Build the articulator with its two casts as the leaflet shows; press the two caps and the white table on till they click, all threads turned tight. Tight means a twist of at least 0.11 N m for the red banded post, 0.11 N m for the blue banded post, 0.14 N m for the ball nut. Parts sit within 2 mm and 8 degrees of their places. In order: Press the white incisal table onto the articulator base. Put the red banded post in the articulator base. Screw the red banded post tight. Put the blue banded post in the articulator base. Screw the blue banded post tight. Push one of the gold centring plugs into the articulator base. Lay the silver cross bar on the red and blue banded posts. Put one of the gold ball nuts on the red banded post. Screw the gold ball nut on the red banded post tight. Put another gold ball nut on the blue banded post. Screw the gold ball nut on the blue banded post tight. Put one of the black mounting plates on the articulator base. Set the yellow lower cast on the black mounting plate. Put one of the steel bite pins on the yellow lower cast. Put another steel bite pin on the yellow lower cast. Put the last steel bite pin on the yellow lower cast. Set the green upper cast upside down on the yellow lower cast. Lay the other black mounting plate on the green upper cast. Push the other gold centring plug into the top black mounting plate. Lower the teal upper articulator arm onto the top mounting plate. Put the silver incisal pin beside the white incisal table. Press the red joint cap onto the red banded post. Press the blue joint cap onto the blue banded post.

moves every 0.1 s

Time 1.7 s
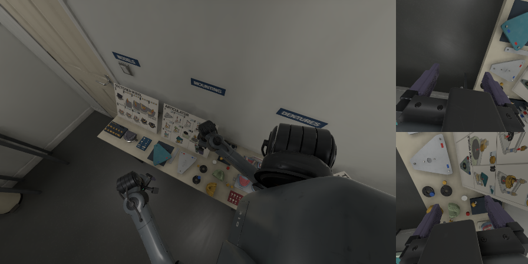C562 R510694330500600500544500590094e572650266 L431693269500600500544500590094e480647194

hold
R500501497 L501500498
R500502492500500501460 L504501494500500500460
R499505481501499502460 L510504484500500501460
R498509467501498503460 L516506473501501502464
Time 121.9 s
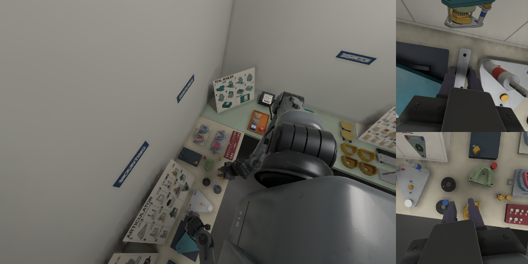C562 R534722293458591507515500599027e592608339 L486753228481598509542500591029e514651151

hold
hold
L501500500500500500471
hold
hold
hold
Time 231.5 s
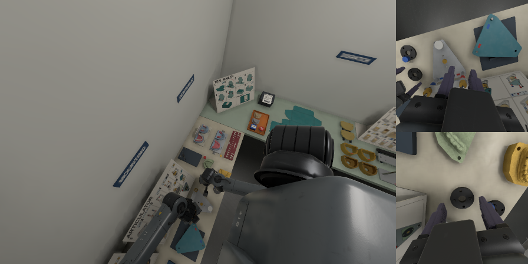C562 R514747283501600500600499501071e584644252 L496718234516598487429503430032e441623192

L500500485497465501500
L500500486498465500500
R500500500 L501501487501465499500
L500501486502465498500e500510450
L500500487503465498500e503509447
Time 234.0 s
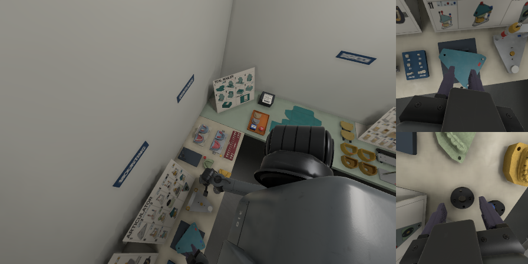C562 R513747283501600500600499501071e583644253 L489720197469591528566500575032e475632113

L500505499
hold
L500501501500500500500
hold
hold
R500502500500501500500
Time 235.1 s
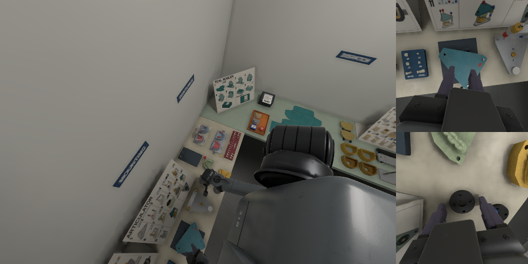C562 R514752283501600500600499501071e582645253 L490721196468591528565500576032e478633113

R500507500
R500504500
hold
hold
R500500500500501500460
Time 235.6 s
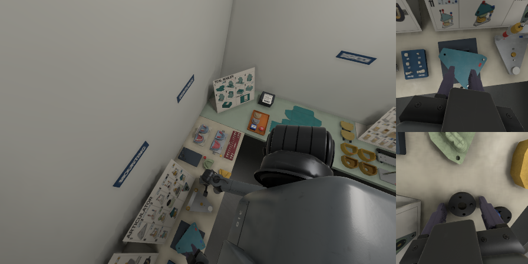C562 R515754283500600500600500501071e581646253 L490721196468591528565500576032e478633113

R500500500500501500460
R500500500500500500460
hold
R500500500500500500460
R500500500500500500490
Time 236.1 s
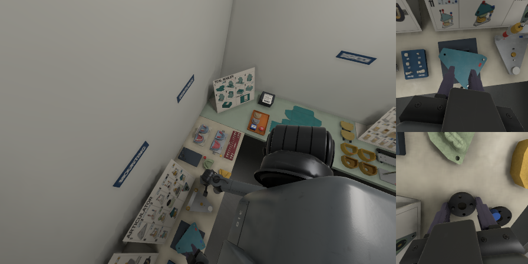C562 R515754283501600500600499500055e581646253 L490721196468591528565500576032e478633113

R500500500500500500490
R500500500500500500490
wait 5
R500498500
R500495500500499500500
R501492499500495500500
R502490498500489500500
R503490497500481500500
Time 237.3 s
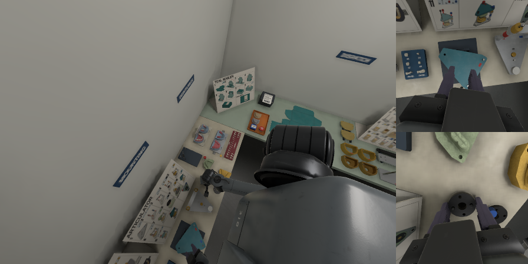C562 R515751282500600500600500509055e584645254 L490721196468591528565500576032e478633113

R504492496500474500500
R504494495500470500500
R504494494500468500500
R504494494499468500500
R505495494499468500500
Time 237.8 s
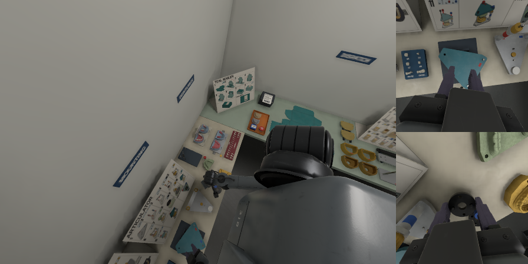C562 R517747279500600500579499561055e592643266 L490721196468591528565500576032e478633113

R503495493500469500500
R501495490500472500500e506498528
R495496481500480500500
R489498472500488500500
R484499463499494500500 L499499499
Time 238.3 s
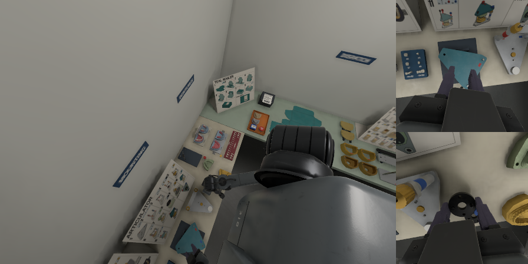C562 R516745270500600501545499589055e593644278 L490721196468591528565500576032e478633113

R481499459
R480500458
R482502462
R487504472
R492505482
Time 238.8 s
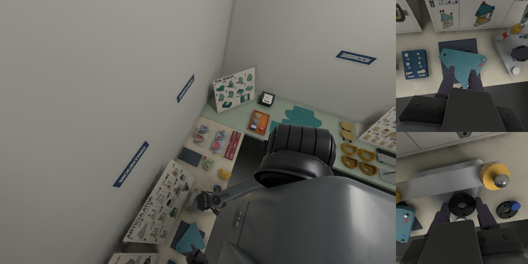C562 R506746250500600500543500590055e582649276 L490721196468591528565500576032e478633113

R496504491
R498503497500500500500
R500502500
hold
hold
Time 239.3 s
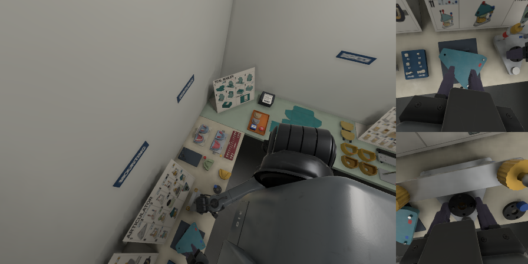C562 R505747247500600500543500590055e579649275 L490721196468591528565500576032e478633113

hold
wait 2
R500501500
R500502500
R500502500500499500500
R500503500
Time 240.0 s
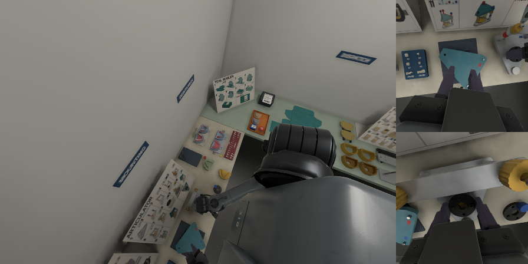C562 R505748248500600500543500590055e579649275 L490721196468591528565500576032e478633113

R500505500
R500505500
R500504500
R500503500
hold
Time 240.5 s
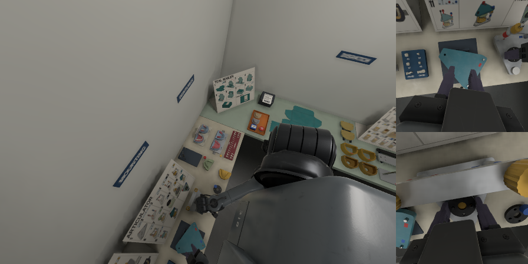C562 R506750248500600500542500591055e578650274 L490721196468591528565500576032e478633113

hold
hold
R500500500501500500511
hold
hold
hold
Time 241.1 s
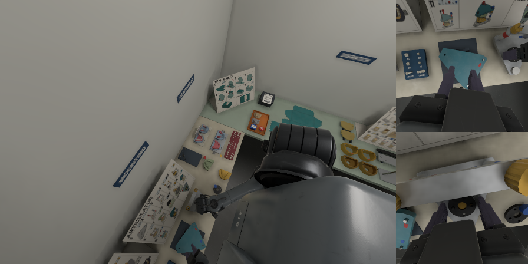C562 R506750248500600501542499591066e578650274 L490721196468591528565500576032e478633113

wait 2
R500499500
R500496500
R502491501
R504484504
R510482511500500500508
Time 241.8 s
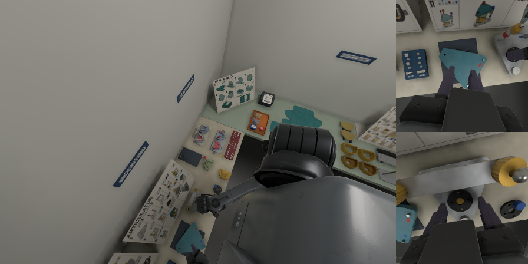C562 R506746248500600501543499590066e580649276 L490721196468591528565500576032e478633113

R518486521
R526492529499499500500
R531495533
R533497535500499500500e533482507
R533498537e530481507
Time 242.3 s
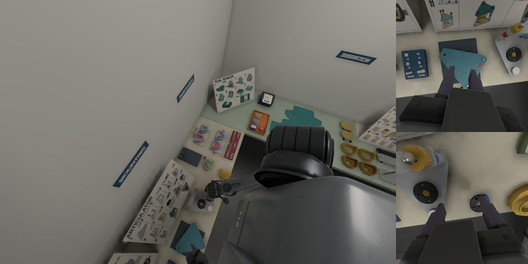C562 R521741267500600500541500591074e596641281 L489721197468591528565500576032e476633114

R533498537
R533498536500499500500
R533498536
R533498536
R531499533
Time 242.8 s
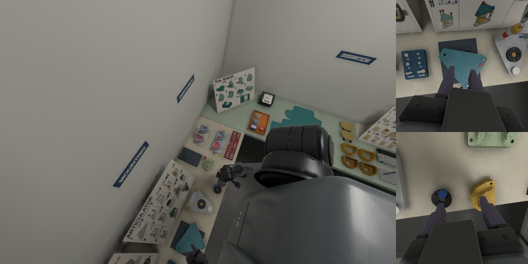C562 R541740286500600500540500592074e611631281 L490721196468591528565500576032e478633113

R526501529500499500500
R519502522
R510502511
R504501504
hold
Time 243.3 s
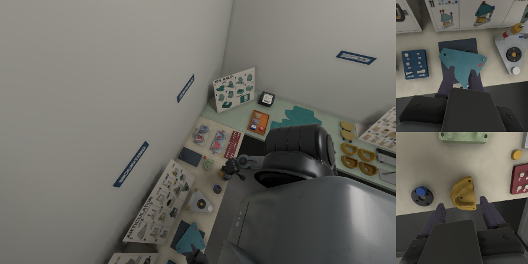C562 R548741294500600500540500592074e614627282 L490721196468591528565500576032e478633113

hold
hold
R499503500
R500505500
R500509500
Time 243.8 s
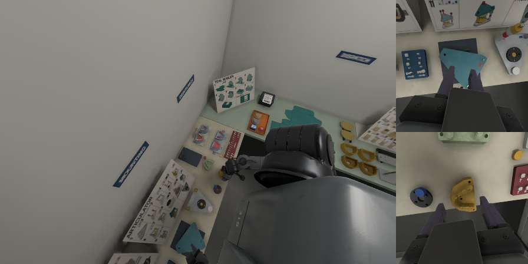C562 R548742294500600500539500592074e614627283 L490721196468591528565500576032e478633113

R500514501
R499517501
R499518500
R500515500
R500511501
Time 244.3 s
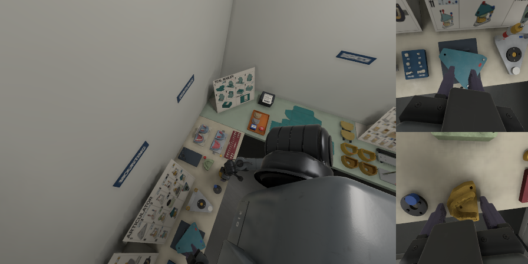C562 R547751295500600500540500592074e610632283 L490721196468591528565500576032e478633113

R501507500
R500504500
hold
hold
R500500500500499500460
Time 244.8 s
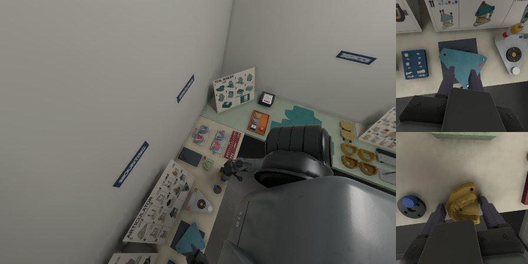C562 R547753295500600500539500592074e608633283 L490721196468591528565500576032e478633113

R501500500500499500460
R500500500500500500460
hold
R500500500500500500460
R500500500500500500490
R500500500500500500490
R500500500500500500490
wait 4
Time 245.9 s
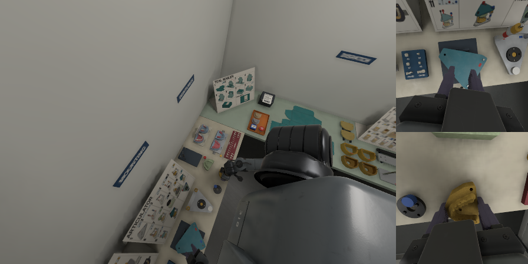C562 R548753295500600500539500592061e608632283 L490721196468591528565500576032e478633113

R500498500
R500495500
R498489498500498500500
R494484495500494500500
R487484486500487500500
